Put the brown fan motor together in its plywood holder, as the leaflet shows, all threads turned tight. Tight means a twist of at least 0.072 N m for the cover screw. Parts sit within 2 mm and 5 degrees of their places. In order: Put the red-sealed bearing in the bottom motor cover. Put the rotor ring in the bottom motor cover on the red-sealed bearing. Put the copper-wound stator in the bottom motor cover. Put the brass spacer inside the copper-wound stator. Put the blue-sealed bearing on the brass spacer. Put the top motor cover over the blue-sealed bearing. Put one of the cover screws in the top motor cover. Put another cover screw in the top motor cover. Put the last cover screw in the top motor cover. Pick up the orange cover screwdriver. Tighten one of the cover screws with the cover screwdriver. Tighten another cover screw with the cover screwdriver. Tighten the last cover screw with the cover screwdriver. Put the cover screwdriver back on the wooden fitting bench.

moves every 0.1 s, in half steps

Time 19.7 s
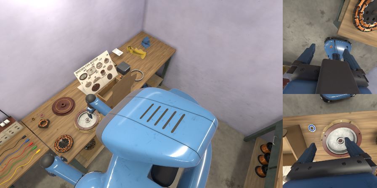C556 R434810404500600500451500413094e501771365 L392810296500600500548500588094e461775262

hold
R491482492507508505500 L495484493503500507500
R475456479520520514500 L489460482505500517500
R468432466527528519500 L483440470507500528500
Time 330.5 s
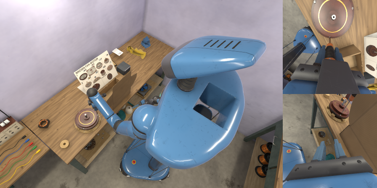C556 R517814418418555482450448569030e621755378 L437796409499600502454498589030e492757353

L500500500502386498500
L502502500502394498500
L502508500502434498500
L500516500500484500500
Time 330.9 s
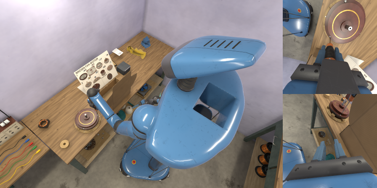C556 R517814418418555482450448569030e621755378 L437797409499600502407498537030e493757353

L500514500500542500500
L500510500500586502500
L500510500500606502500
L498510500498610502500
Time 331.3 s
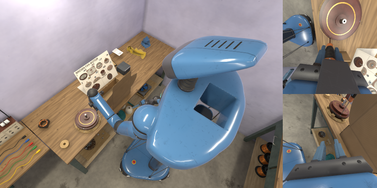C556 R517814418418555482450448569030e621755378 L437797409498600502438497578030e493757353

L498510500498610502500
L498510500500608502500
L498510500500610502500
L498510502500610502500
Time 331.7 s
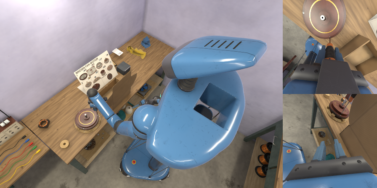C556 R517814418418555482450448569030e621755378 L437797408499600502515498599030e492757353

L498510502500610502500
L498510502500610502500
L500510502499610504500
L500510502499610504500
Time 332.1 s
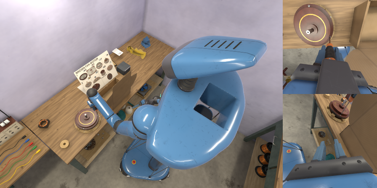C556 R517814418418555482450448569030e621755378 L437797409499600502582500557030e492757353

L498510502500610502500
L498510502500610502500
L500510502500610502500
L500510502502610502500
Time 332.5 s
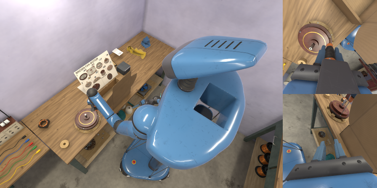C556 R517814418418555482450448569030e621755378 L437797409499600501598501479030e492757353

L500510502502610502500
L500510502502612502500
L500510502500614502500
L500510502502606502500
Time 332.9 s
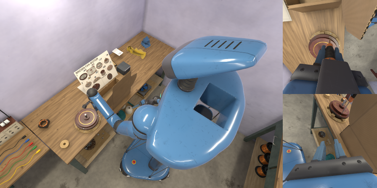C556 R517814418418555482450448569030e621755378 L437797409499600501553501415030e492757353

L500512502502568502500
hold
L500510502502510500500
hold
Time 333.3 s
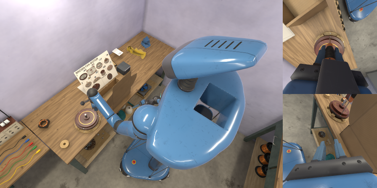C556 R517814418418555482450448569030e621755378 L437797409498600501528502404030e492757353

L500510502502504500500
L500510502502482498500
L500504502502462498500
L502488502502470498500
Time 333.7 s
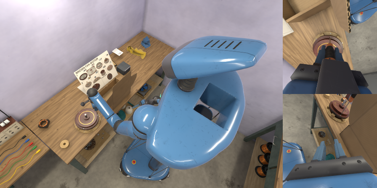C556 R517814418418555482450448569030e621755378 L437797409498600501541502409030e492757353

R497496504 L502472502
R490478519499494494500 L500470502
R483458537496486487500 L500478498
R478444551493482482500 L503486496502502500500
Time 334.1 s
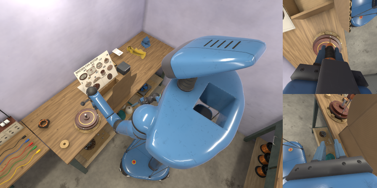C556 R515809422422558478444451567030e615758379 L437792409499600502545502411030e492757354

R475438558493482480500 L505490493504508501500
R475434560494480479500 L523492474514524503500
R473436560494480479500 L545492454525542507500
R472444552493482480500 L561500436531550508500
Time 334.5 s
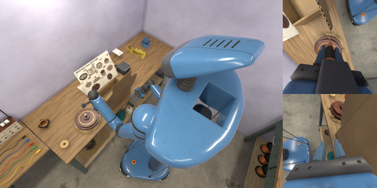C556 R509795435436568464429464560030e598766395 L442790404497599513529514405030e498762345

R473456538495486485500 L570506432533552510500
R474482518498490491500 L581506448534552512500
R480504500499494496500 L591502470534550512500
R489508496 L595492505533546510500
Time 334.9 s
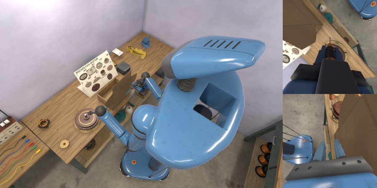C556 R504791440444571458421471555030e588768407 L460791392499592539489539408030e519768325

R496504499 L594482540533544508500
L588478563531542506500
L579478576530540504500
L572484581528536501500
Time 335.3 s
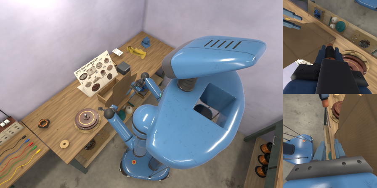C556 R503791440444571457421471555030e588768407 L479786404510581558459557428030e527768318

L569492580526532501500
L559502574522526502500
L548510568516522501500
L535514553512516500500
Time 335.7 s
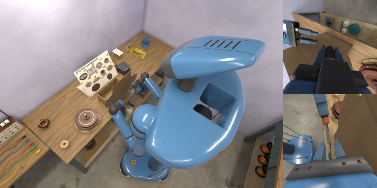C556 R503791440444571458421471555030e588768407 L492787421522571567445566448030e525768319

L521514539510510502500
L509510520
hold
L500500500
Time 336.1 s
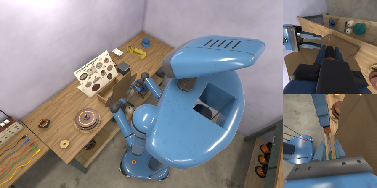C556 R503791440444571457421471555030e588768407 L495789426524568569443568454030e524768321

hold
hold
hold
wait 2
R486522487
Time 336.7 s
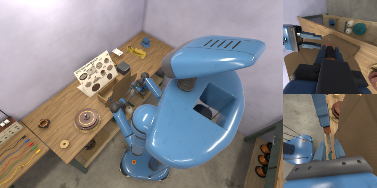C556 R503791440444571457421471555030e588768407 L495789426524568569443568454030e524768321

R472542474
R472540474
R481528482
R489514492
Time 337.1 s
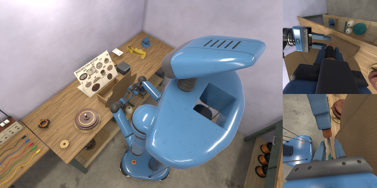C556 R498799435444571457421472555030e589768407 L495789426524568569443568454030e524768321

hold
hold
R502500500500500500470
hold
hold
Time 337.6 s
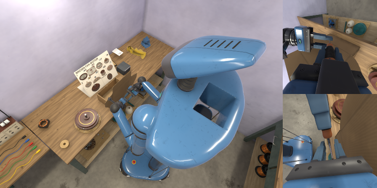C556 R497800435444571457421472555030e589768407 L495789426524568569443568454030e524768321

hold
hold
R500498500
hold
hold
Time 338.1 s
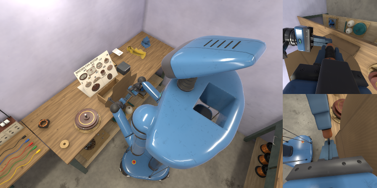C556 R497800435444571457421472555005e589768407 L495789426524568569443568454030e524768321

L500500500500502500525
hold
hold
hold
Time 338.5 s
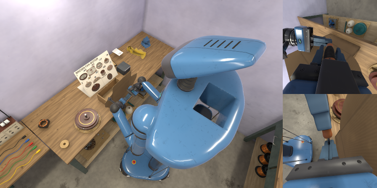C556 R497800435444571458421472555005e589768407 L495789426524568569442568454048e524768321

hold
hold
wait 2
L492476476
L483450450
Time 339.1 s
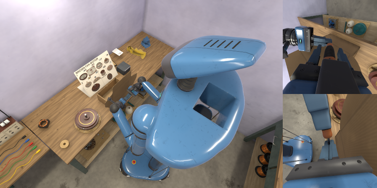C556 R497800435444571457421472555005e589768407 L494787424525568569442568454055e524768320

L478438435
L480430431
L503424438
L530424449
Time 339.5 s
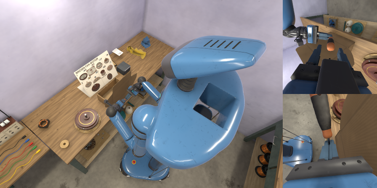C556 R497800435444571457421471555005e589768407 L491772410524568569442568454055e527768318

L545430464
R505500497 L548440474
R522506478 L531464485
R540514459
